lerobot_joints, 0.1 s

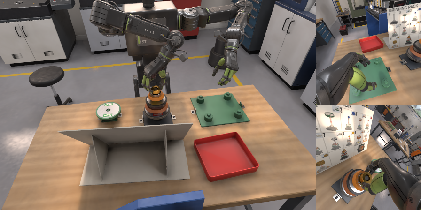R joints 117 -1 -113 88 103 -103 151, 447 -19 195, -2 1 -100, 30 -95 -1, 31, tips 18 22 124, 24 69 125, 5 68 124, -10 40 59, -21 40 54. L joints 74 100 -79 135 80 -40 54, 371 294 160, 4 -47 -88, -100 -10 1, 62, tips 15 -8 125, 24 -85 125, 6 -85 125, -10 -40 66, -21 -39 60. Torso joints 464. Base. Camera 1166 -71 723, -75 6 -66, 12 99 -4
{"right_j1.pos": 117.3, "right_j2.pos": -0.6, "right_j3.pos": -112.8, "right_j4.pos": 87.8, "right_j5.pos": 102.9, "right_j6.pos": -102.7, "right_j7.pos": 151.1, "right_grip.pos": 32, "right_thumb_x.pos": 17.6, "right_thumb_y.pos": 22.5, "right_thumb_z.pos": 124.1, "right_index_x.pos": 23.6, "right_index_y.pos": 68.7, "right_index_z.pos": 124.5, "right_middle_x.pos": 5.2, "right_middle_y.pos": 68.4, "right_middle_z.pos": 124.2, "right_ring_x.pos": -9.9, "right_ring_y.pos": 40.2, "right_ring_z.pos": 59.5, "right_little_x.pos": -21.0, "right_little_y.pos": 40.0, "right_little_z.pos": 53.7, "left_j1.pos": 74.0, "left_j2.pos": 100.3, "left_j3.pos": -79.0, "left_j4.pos": 134.6, "left_j5.pos": 79.9, "left_j6.pos": -40.2, "left_j7.pos": 54.1, "left_grip.pos": 64, "left_thumb_x.pos": 15.0, "left_thumb_y.pos": -8.4, "left_thumb_z.pos": 124.5, "left_index_x.pos": 23.6, "left_index_y.pos": -85.0, "left_index_z.pos": 125.3, "left_middle_x.pos": 5.8, "left_middle_y.pos": -85.2, "left_middle_z.pos": 125.4, "left_ring_x.pos": -9.7, "left_ring_y.pos": -40.2, "left_ring_z.pos": 66.2, "left_little_x.pos": -20.8, "left_little_y.pos": -38.8, "left_little_z.pos": 59.6, "t1.pos": 463.6, "forward.pos": 0.0, "left.pos": 0.0, "turn_left.pos": 0.0}

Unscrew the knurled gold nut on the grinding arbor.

{"right_j1.pos": 119.0, "right_j2.pos": 6.3, "right_j3.pos": -111.3, "right_j4.pos": 102.0, "right_j5.pos": 89.0, "right_j6.pos": -93.3, "right_j7.pos": 133.3, "right_grip.pos": 18, "right_thumb_x.pos": 14.6, "right_thumb_y.pos": 36.5, "right_thumb_z.pos": 121.1, "right_index_x.pos": 22.6, "right_index_y.pos": 63.7, "right_index_z.pos": 123.5, "right_middle_x.pos": 6.2, "right_middle_y.pos": 64.5, "right_middle_z.pos": 123.2, "right_ring_x.pos": -9.9, "right_ring_y.pos": 41.2, "right_ring_z.pos": 56.5, "right_little_x.pos": -21.0, "right_little_y.pos": 40.0, "right_little_z.pos": 51.7, "left_j1.pos": 74.0, "left_j2.pos": 100.2, "left_j3.pos": -79.0, "left_j4.pos": 134.4, "left_j5.pos": 79.8, "left_j6.pos": -40.2, "left_j7.pos": 54.1, "left_grip.pos": 64, "left_thumb_x.pos": 15.1, "left_thumb_y.pos": -7.9, "left_thumb_z.pos": 124.5, "left_index_x.pos": 23.7, "left_index_y.pos": -84.4, "left_index_z.pos": 125.2, "left_middle_x.pos": 5.8, "left_middle_y.pos": -85.0, "left_middle_z.pos": 125.4, "left_ring_x.pos": -9.8, "left_ring_y.pos": -40.3, "left_ring_z.pos": 66.9, "left_little_x.pos": -20.5, "left_little_y.pos": -38.8, "left_little_z.pos": 59.6, "t1.pos": 463.7, "forward.pos": 0.0, "left.pos": -0.1, "turn_left.pos": 0.0}
